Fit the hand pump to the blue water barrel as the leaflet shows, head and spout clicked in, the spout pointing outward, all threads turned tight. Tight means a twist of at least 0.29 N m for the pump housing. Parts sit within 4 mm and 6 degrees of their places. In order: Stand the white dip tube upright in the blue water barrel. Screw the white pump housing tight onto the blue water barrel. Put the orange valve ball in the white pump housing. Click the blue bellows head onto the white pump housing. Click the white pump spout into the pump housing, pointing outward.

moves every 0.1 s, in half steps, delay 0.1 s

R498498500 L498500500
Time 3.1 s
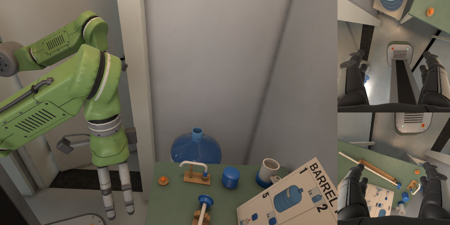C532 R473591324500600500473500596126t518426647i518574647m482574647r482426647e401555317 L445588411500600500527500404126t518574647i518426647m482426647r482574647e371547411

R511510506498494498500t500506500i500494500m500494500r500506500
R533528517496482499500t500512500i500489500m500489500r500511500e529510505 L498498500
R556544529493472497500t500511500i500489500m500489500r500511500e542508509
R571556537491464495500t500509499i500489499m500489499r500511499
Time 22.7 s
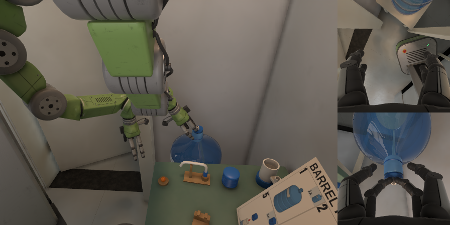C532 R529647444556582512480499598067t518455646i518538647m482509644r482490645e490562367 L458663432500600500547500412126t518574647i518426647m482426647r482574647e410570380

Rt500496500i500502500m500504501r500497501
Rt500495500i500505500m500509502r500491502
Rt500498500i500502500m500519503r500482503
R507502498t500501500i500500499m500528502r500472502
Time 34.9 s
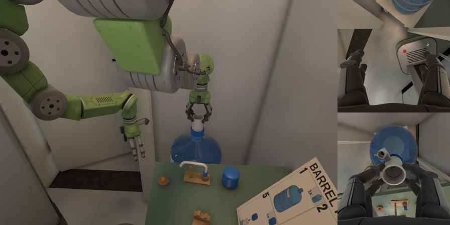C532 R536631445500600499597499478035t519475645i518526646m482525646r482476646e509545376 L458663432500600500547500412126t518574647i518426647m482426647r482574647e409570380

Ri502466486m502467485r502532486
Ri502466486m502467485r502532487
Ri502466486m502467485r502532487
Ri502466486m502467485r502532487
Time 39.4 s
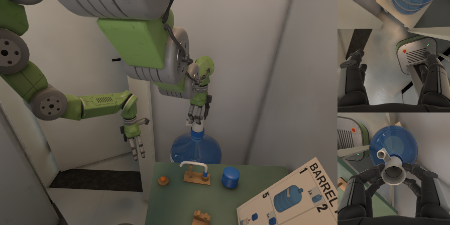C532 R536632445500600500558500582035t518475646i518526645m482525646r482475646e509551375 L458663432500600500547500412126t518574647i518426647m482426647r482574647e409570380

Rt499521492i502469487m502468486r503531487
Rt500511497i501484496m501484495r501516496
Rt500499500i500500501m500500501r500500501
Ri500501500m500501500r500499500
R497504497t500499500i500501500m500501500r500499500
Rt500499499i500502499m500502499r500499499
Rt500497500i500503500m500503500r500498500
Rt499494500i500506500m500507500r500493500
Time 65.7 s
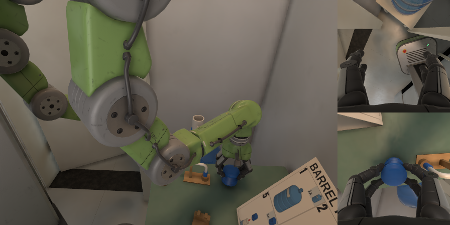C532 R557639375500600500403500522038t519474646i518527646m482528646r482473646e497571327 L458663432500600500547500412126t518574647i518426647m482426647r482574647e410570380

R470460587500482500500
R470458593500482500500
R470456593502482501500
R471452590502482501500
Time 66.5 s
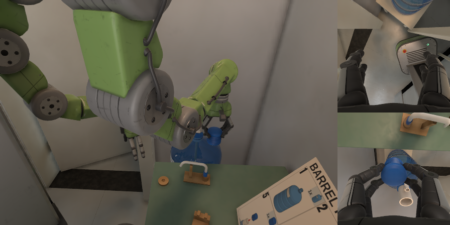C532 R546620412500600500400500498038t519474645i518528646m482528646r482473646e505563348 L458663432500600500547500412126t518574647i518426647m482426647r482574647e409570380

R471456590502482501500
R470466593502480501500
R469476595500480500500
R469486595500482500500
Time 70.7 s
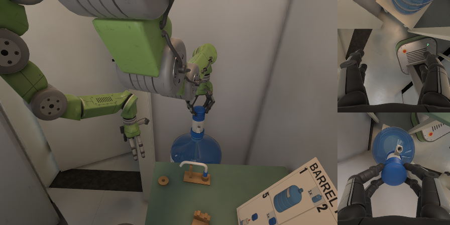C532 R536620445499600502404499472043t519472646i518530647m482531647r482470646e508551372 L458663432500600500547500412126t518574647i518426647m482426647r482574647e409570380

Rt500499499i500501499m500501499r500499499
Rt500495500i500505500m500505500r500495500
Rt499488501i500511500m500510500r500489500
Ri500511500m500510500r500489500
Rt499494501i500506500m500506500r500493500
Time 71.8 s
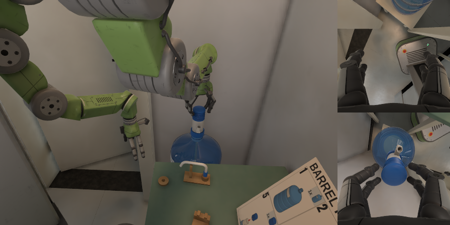C532 R536619445499600502404499472064t518460647i518540646m482540647r482460646e508551372 L458663432500600500547500412126t518574647i518426647m482426647r482574647e409570380

R503442437513470505500
R504458403518454509500
R502490385516442508500
R498520383512438509500
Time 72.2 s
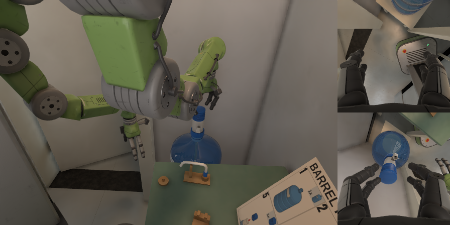C532 R536609431493599511414500450064t518460647i518540646m482540647r482460646e506558359 L458663432500600500547500412126t518574647i518426647m482426647r482574647e409570380

R495538386509438510500
R494540388506442511500
R492538389506446511500
R490534389505450510500
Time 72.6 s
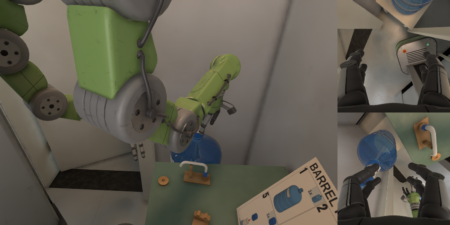C532 R535617404480597512447500415064t518460647i518540646m482540647r482460646e501565336 L458663432500600500547500412126t518574647i518426647m482426647r482574647e409570380

R490530389505454510500
R489528391503458510500
R489522408501466509500
R492516432500476506500
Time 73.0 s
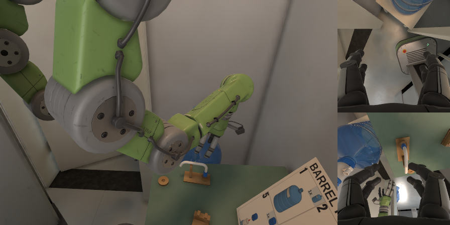C532 R532623383470595508474500404064t518460647i518540646m482540647r482460646e495566325 L458663432500600500547500412126t518574647i518426647m482426647r482574647e409570380

R495510464500486504500
R498504484
R500500496498498499500
hold
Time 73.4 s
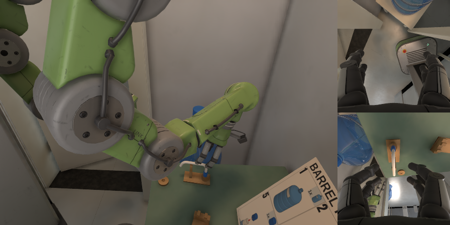C532 R532624378468594507480500402064t518460647i518540646m482540647r482460646e493566324 L458663432500600500547500412126t518574647i518426647m482426647r482574647e410570380

R498500499e502488501 Le500502500
hold
hold
R498510499t500503500i500497500m500497500r500503500
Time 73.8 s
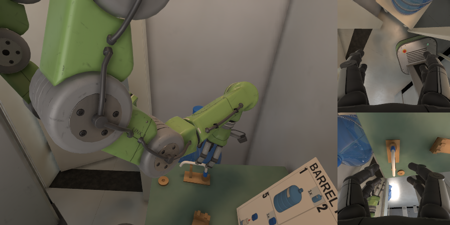C532 R532624378468594506480499402064t518460647i518540646m482540647r482460646e493564324 L458663432500600500547500412126t518574647i518426647m482426647r482574647e409570380

R498520499t500508500i500492500m500492500r500508500
R498526499502498501500t500512500i500488500m500488500r500512500
R498526499t500512500i500488500m500488500r500512500
R498524499t500512500i500488500m500488500r500512500
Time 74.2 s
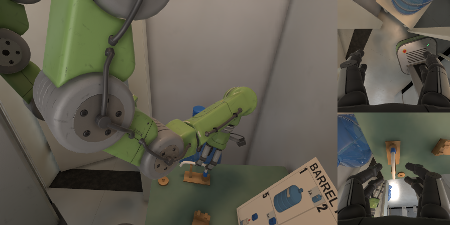C532 R531629378467594506481500402043t518471647i518530647m482530647r482470646e494565324 L458663432500600500547500412126t518574647i518426647m482426647r482574647e409570380

R498526499501500498500t500506500i500495500m500495500r500505500
R498530499t500504500i500495500m500495500r500505500
R498534499t500502499m500497499
R498534499t500506498i500492498m500492498r500508498
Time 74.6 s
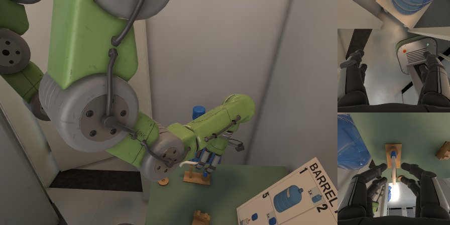C532 R531636378468594506481500402029t518479647i518523647m482523647r482477646e494567324 L458663432500600500547500412126t518574647i518426647m482426647r482574647e409570380

R498530499t500501500i500499500m500499500r500501500
R498518499t500503499i500495499m500495499r500504499
R497510497t500497501i500502501m500502501r500498501
Rr500499501
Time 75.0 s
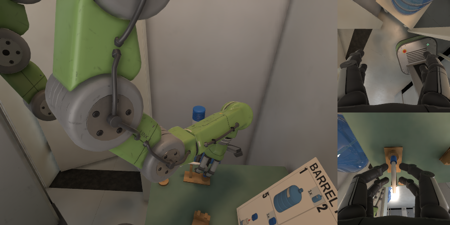C532 R531640378468595506481500402022t518481646i518519646m482519646r482481646e494568324 L458663432500600500547500412126t518574647i518426647m482426647r482574647e409570380

R498502499i500502501
hold
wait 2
Rt500505500i500495500m500495500r500505500
hold
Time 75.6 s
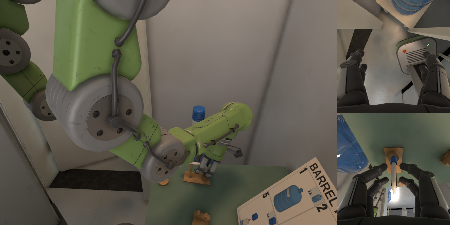C532 R531641378468595506481500402026t518479647i518521647m482521646r482479647e494568324 L458663432500600500547500412126t518574647i518426647m482426647r482574647e409570380

Rt500505500i500494500r500505500
Rt500505500i500494500m500495500r500505500
Rt500505500i500494500m500495500r500505500
Rt500505500i500494500m500495500r500505500
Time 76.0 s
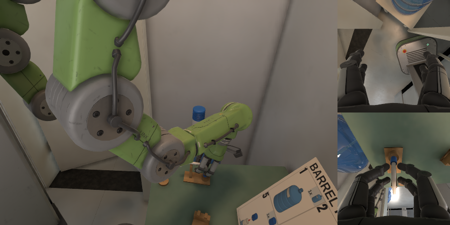C532 R531641378468595506481500402013t518486647i518514647m482515647r482485647e494568324 L458663432500600500547500412126t518574647i518426647m482426647r482574647e409570380

Rt500505500i500494500m500495500r500506500
Rt501500500i500499500m500495500r500506500
Rm500495500r500506500
Rm500495500r500505500
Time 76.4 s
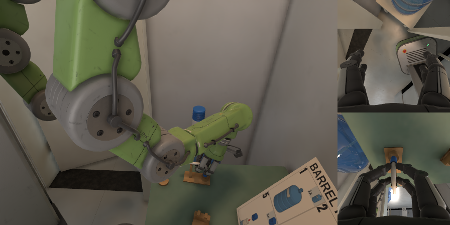C532 R531641378468595506481500402008t519488647i518512648m482509647r482492647e494568324 L458663432500600500547500412126t518574647i518426647m482426647r482574647e409570380

Rt500503499i500495498m500498499r500502499
Rt499507498i500490497m500494497r500506497
Rt499510496i500486494m500490494r500511494
Rt500511495i500485493m500488494r500513493
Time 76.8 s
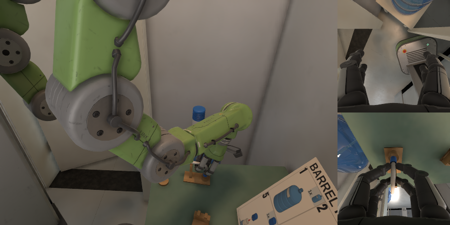C532 R531641378468595506481500402007t519488647i518511647m482507646r482494647e494568324 L458663432500600500547500412126t518574647i518426647m482426647r482574647e409570380

R500482500500498500500i500485493
R499454504500494500500t500510496r500512494
R499444523500480500500
R500460554500456500500
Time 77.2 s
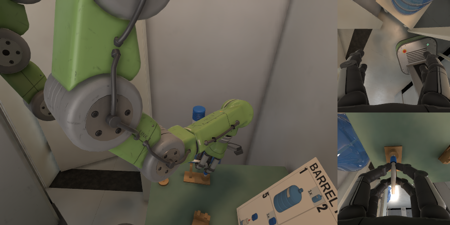C532 R531637378468595506483500401005t519489646i518510647m482506646r482495646e494567324 L458663432500600500547500412126t518574647i518426647m482426647r482574647e409570380

R505474575500436500500
R505480581500430500500
R504472577500430500500
R504460572501430498500
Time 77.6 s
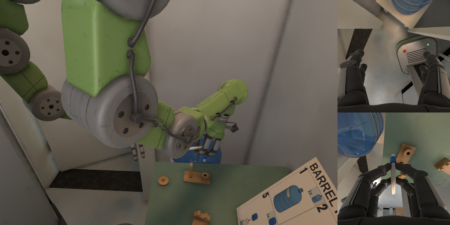C532 R532630394469595491528500404005t518489647i518510647m482506646r482495646e505560342 L458663432500600500547500412126t518574647i518426647m482426647r482574647e409570380

R501452569503430499500
R500448566503430499500
R502452567501430498500
R503462570501430498500
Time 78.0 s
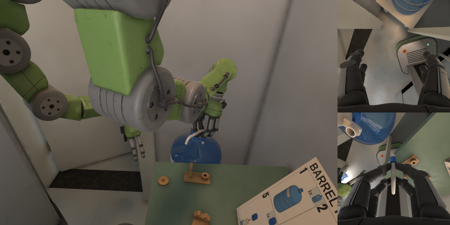C532 R533620408478595477572500430005t518489647i518510647m482506646r482495646e509550358 L458663432500600500547500412126t518574647i518426647m482426647r482574647e409570380

R501474569502430501500
R501482569502430501500
R500488560502440501500
R499492547503452499500
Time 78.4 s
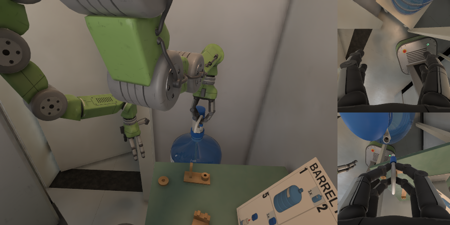C532 R534615421489595470595500468005t518489647i518510647m482506646r482495646e510542370 L458663432500600500547500412126t518574647i518426647m482426647r482574647e409570380

R497496529503468499500
R498498512503484499500
R501498503
R501498498
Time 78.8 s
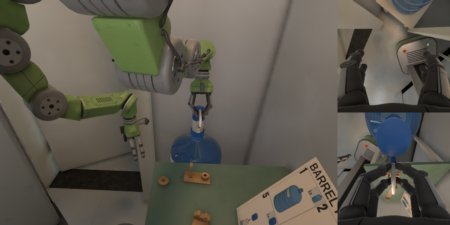C532 R534615428498595469600500493005t518489647i518510647m482506646r482495646e509538377 L458663432500600500547500412126t518574647i518426647m482426647r482574647e409570380

R501498498500500500500
hold
hold
R500512496500498500500
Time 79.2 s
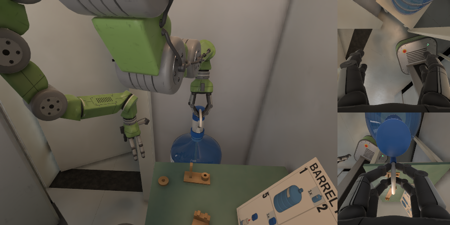C532 R534615429498595469600500494005t518489647i518510647m482506646r482495646e509538377 L458663432500600500547500412126t518574647i518426647m482426647r482574647e409570380

R500522496498496499500
R500526496
R501522498499498497500
R501520496
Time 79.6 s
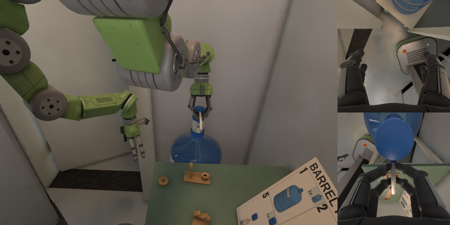C532 R535618428499595468600500495005t518489647i518510647m482506646r482495646e509539379 L458663432500600500547500412126t518574647i518426647m482426647r482574647e409570380

R501514498
R499508497
R499504497
hold
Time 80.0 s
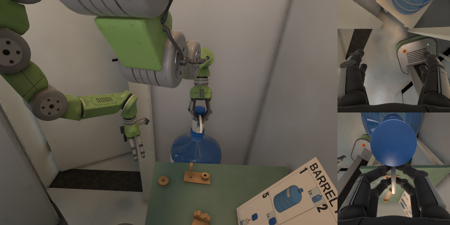C532 R535622428500595467600499496005t518489647i518510647m482506646r482495646e509539379 L458663432500600500547500412126t518574647i518426647m482426647r482574647e409570380

hold
hold
R499508497t500517492i499476488m500480489r500521489
R499516497t500525486i499465478m500469480r500531479
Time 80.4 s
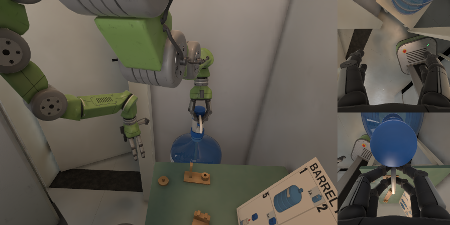C532 R535622428500595468600499496005t518489647i518510647m482506645r482495646e510540379 L458663432500600500547500412126t518574647i518426647m482426647r482574647e409570380

R499518497t500526484i499463475m500467477r500534476
R500518496i499462475
R500520496t500525485i499463475
R498524493i499463476
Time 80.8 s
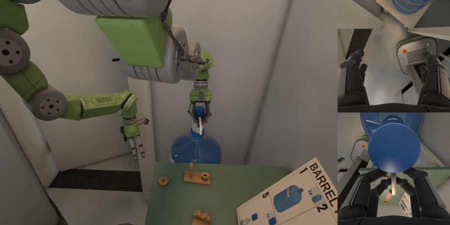C532 R535625429500595468600499496003t518490646i518510646m482505645r482496645e510540380 L458663432500600500547500412126t518574647i518426647m482426647r482574647e409570380

R498532493
R498536493
R498542493
R498546493
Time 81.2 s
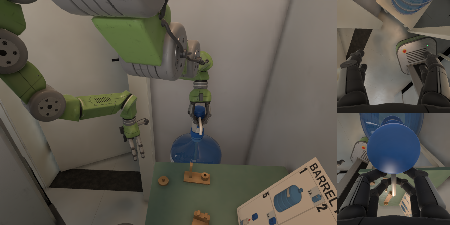C532 R535626429501595470600498495003t518490645i518509645m482505645r482496645e511539382 L458662431501600500547500412126t518574647i518426647m482426647r482574647e410570380

R497546492e502512505
R505508508499500502500e500502500
R507506509
R507510509 L504502506
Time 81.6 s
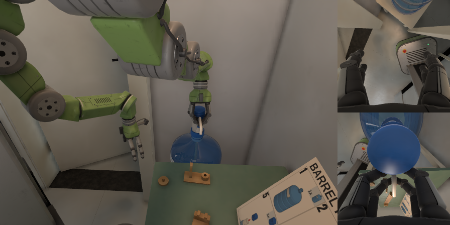C532 R535626430500596471600498495002t518490645i518508645m482505645r482496645e510540381 L458663431501600500547500412126t518574647i518426647m482426647r482574647e410569380

hold
R500506496498500499500
Ri500471480
R498498489r500532477
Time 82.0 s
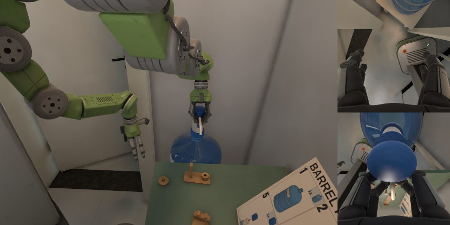C532 R535627432500595470600498495000t518493644i518503644m482505645r482496645e510539382 L458663432500600500547500412126t518574647i518426647m482426647r482574647e409569380

R500498489t500520489i500474482m500471480r500530479
Rt500509495i500487492m500485491r500516490
Rt500494501i500507501m500505500r500495499
Rt500488502i500516502m500513501r500485501
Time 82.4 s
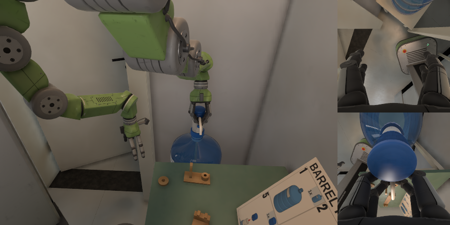C532 R535627432501595470600498495000t518493644i518503644m482506645r482495645e510539382 L458663432500600500547500412126t518574647i518426647m482426647r482574647e409569380

Rt500487503i500515503m500513502
Rt500488503
Ri500505501
Rt500500499 L500500500
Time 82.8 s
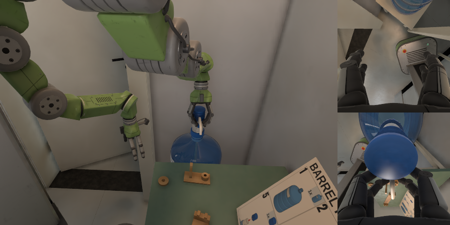C532 R536627430500595470600498495023t518479647i518518646m482518646r482482646e510539382 L458663431500600500547500412126t518574647i518426647m482426647r482574647e409569380

R499496497t500502499
R497490490504500500500
R496488483513500501500
R496492477526502499500t500501500
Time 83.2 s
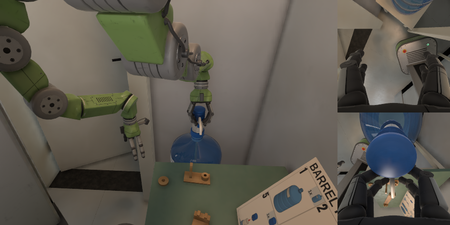C532 R535626430500596473600498495023t518480646i518519647m482519647r482481646e509544376 L458663432500600500547500412126t518574647i518426647m482426647r482574647e410569380

R496494477534502500500
R496496477532502500500
R497496486523502501500
R498498493
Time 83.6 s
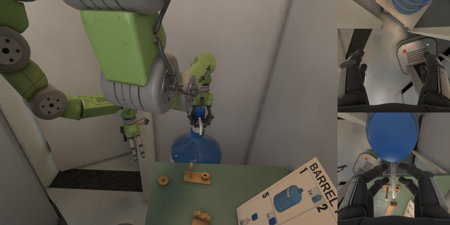C532 R534625427500600493600499493022t518481646i518519647m482519647r482481646e505553362 L458663431500600500547500412126t518574647i518426647m482426647r482574647e410569380

R501500498504500500500
hold
hold
hold
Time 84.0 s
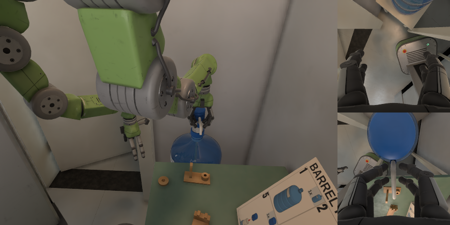C532 R534625427500600496600499493022t518481646i518519647m482519647r482481646e504556358 L458663432500600500547500412126t518574647i518426647m482426647r482574647e410569380

hold
R499498497
Rt500502500i500498500m500498500r500502500
R499500504t500501499i500498499m500497499
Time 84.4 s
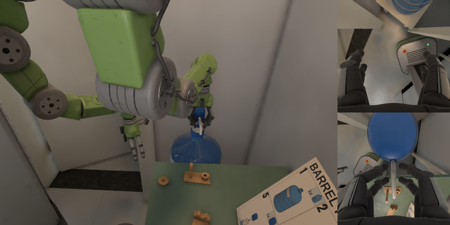C532 R534625426500600496600499493022t518481646i518519647m482519647r482481646e504555358 L458663432500600500547500412126t518574647i518426647m482426647r482574647e410569380

R499502508t500505499i500492498m500492498r500507498
Rt500502500i500497500m500498500r500503500
R499500502t500502500i500497499m500497499r500503499
Rt500499501i500501501m500502501r500499501
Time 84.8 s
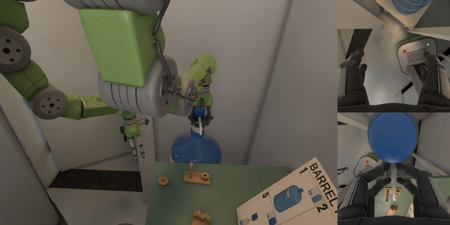C532 R534625428500600496600499493014t518485646i518514646m482514646r482485646e504555359 L458663432500600500547500412126t518574647i518426647m482426647r482574647e410569380

Rt500501500i500498500m500498500r500501500
Rt500504499i500494498m500493498r500506498
Rt500501500i500499500m500499500r500501500
Rt500500501i500502501m500500501r500500501
Rt500502501m500499502r500501502
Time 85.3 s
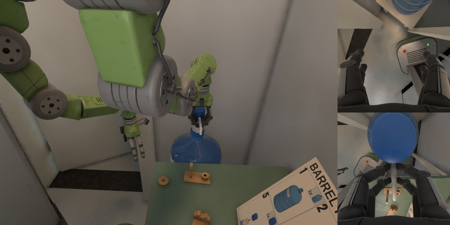C532 R534625428500600496600499493010t518486646i518513645m482511645r482488645e504555359 L458663432500600500547500412126t518574647i518426647m482426647r482574647e410569380

Rt500504501r500503501
Rt500505500m500495500r500504500
Rt500505500m500494500r500505500
Rt500500499m500494500r500505500
